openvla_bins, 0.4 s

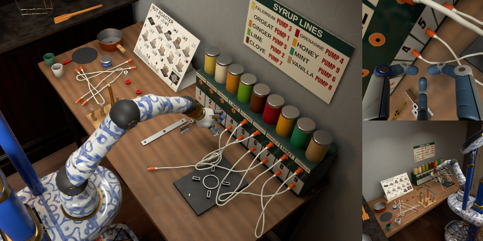R 160 25 1583, 56 34 75, -59 81 7, 21, tips 0 -18 132, 17 10 133, -15 9 133. Base. Camera 1324, 0 -65 -76

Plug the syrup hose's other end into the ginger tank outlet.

97 124 121 98 93 107 36 128 128 128 128 128 128 128 128 128 128 128 128
